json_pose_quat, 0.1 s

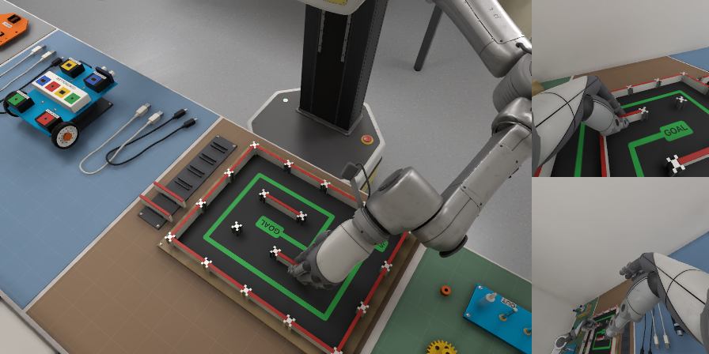R 596 -245 343, 15 97 -19, 98 -17 -10, 104, tips 9 -10 133, 25 112 135, 7 113 135, -11 113 131. L 734 361 32, 11 -47 -88, -99 -3 -11, 0, tips 17 -41 134, 18 -61 135, 7 -49 68, -11 -47 60. Base. Camera 996 495 739, -45 -34 -82, -58 82 -2
{"right": {"position": [0.596, -0.245, 0.343], "rotation": [0.440, -0.610, -0.472, -0.460], "gripper": 0.104, "thumb": [0.009, -0.010, 0.133], "index": [0.025, 0.112, 0.135], "middle": [0.007, 0.113, 0.135], "ring": [-0.011, 0.113, 0.131]}, "left": {"position": [0.734, 0.361, 0.032], "rotation": [0.133, 0.685, -0.684, 0.211], "gripper": 0.000, "thumb": [0.017, -0.041, 0.134], "index": [0.018, -0.061, 0.135], "middle": [0.007, -0.049, 0.068], "ring": [-0.011, -0.047, 0.060]}, "base": [0.000, 0.000, 0.000]}

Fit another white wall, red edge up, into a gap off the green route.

{"right": {"position": [0.597, -0.245, 0.343]}, "left": {"position": [0.733, 0.362, 0.030], "rotation": [0.133, 0.685, -0.685, 0.210], "thumb": [0.017, -0.041, 0.133], "index": [0.018, -0.060, 0.135], "middle": [0.007, -0.049, 0.067]}}
